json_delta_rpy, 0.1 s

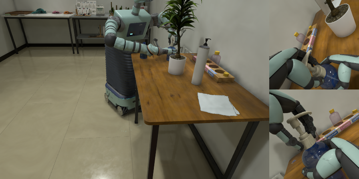R 580 42 802, -32 92 -21, 94 33 0, 34, tips 15 16 103, 20 63 103, 6 62 104. L 588 24 856, 0 0 -100, -98 -22 0, 21, tips 12 -21 104, 21 -56 105, 5 -55 105. Base. Camera 1445 -952 1180, -70 52 -49, 59 81 2

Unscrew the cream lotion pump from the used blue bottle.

{"right": {"grip": 0.24}, "left": {"position": {"x": -0.1, "y": -0.3, "z": -0.9}, "rotation": {"roll": -0.1, "pitch": 0.0, "yaw": 10.8}, "grip": 0.08}}
